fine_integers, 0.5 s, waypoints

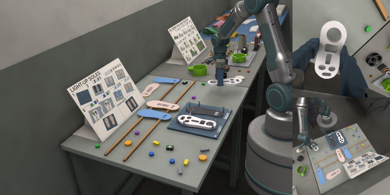R 490 -252 877, 8 -10 -99, 60 -79 12, 59. Base. Camera -283 1122 1594, 63 -62 -46, -73 -67 -10
48970,-25226,87682,28669,9679,641,5874,0,0,0

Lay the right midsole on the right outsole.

45112,-15164,89053,21625,21572,1261,5096,26,-48,-1
